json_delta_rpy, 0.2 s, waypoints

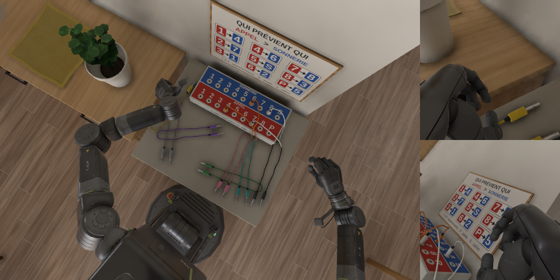R 611 -172 197, 33 72 -60, 25 55 80, 10, tips 17 29 106, 18 65 108, 6 43 74, -10 41 66, -21 39 60. L 547 452 36, 50 3 -87, 5 -100 0, 5, tips 18 -32 105, 19 -60 106, 6 -44 73, -10 -40 65, -21 -39 59. Base. Camera 339 71 1050, 12 10 -99, 64 -77 0

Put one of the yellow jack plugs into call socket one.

{"right": {"position": {"x": 0.1, "y": -0.1, "z": 0.0}, "thumb": {"thumb_x": 0.0, "thumb_y": -0.1, "thumb_z": -0.1}, "index": {"index_x": -0.8, "index_y": -0.2, "index_z": -0.1}, "middle": {"middle_x": -0.1, "middle_y": 0.1, "middle_z": 0.2}, "ring": {"ring_x": 0.0, "ring_y": 0.3, "ring_z": -0.3}, "little": {"little_x": -0.5, "little_y": 0.0, "little_z": -0.5}}, "left": {"position": {"x": 0.3, "y": 0.0, "z": 0.0}, "rotation": {"roll": -0.1, "pitch": -0.1, "yaw": 0.1}, "grip": 0.11, "thumb": {"thumb_x": -0.4, "thumb_y": 3.9, "thumb_z": 2.1}, "index": {"index_x": -0.8, "index_y": -4.8, "index_z": 1.9}, "middle": {"middle_x": 0.0, "middle_y": 0.0, "middle_z": 1.6}, "ring": {"ring_x": 0.0, "ring_y": 0.7, "ring_z": 0.8}, "little": {"little_x": 0.8, "little_y": 0.0, "little_z": 0.9}}, "base": {"forward": 0.1, "left": -0.1, "turn_left": 0.0}}
